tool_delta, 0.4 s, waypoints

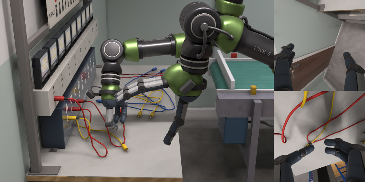R -70 589 1187, 14 99 9, 27 -12 96, 23, tips 0 -21 129, 12 20 130, -12 20 131. L 13 384 813, -71 70 -4, 70 71 4, 126, tips 0 75 145, 12 -74 147, -12 -74 147. Base. Camera 645, -1 37 93, 100 2 0

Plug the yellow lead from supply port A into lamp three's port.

R473468509508491576499t500500500i500500500m500501500 L500500500i500500500m500500500
